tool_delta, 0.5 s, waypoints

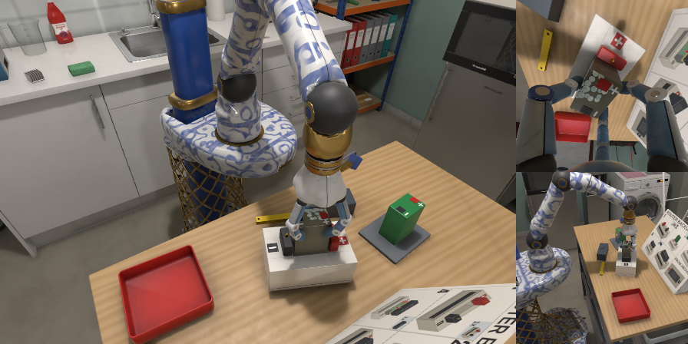R 106 473 385, 1 100 -2, 12 -3 -99, 51, tips 0 -39 148, 23 18 145, -27 18 145. Camera 623, 0 66 75, 100 0 0

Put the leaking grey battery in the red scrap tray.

R455507416500499494485t500528490i495480495m502483496
